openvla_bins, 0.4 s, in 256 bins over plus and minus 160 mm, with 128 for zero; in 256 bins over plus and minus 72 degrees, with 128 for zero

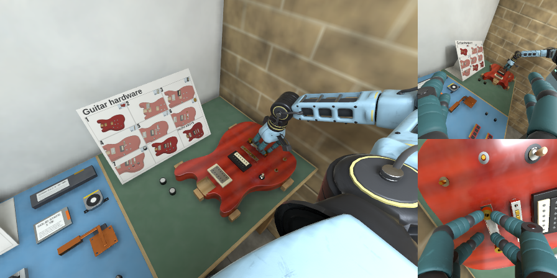R 212 31 740, -5 56 82, -93 28 -24, 8, tips 19 -12 130, 19 12 130, -19 12 131, -19 -13 131. L -470 243 186, 51 -55 66, 82 9 -57, 112, tips 19 66 131, 19 -66 131, -19 -66 131, -19 66 131. Base. Head -38 49. Camera 660, 0 -66 -75

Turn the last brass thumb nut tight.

134 128 127 128 158 162 0 127 129 128 128 125 126 128 121 126 128 135 125 128 128 128 128 128 128 255 128 128 128 128 128 128 128 128 128 128 128 128 128 128 128 128 128
